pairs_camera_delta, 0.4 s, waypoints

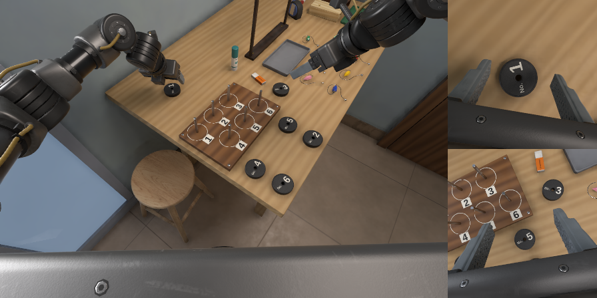R 214 -214 583, -37 7 93, 75 -57 34, 78. L -188 -243 784, 8 2 100, 99 13 -8, 78. Camera 605, 0 -51 -86

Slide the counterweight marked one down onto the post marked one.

R: position x=+0 y=+0 z=+0 rotation rx=+0.1 ry=+0.0 rz=+0.0 | L: position x=+0 y=+21 z=+34
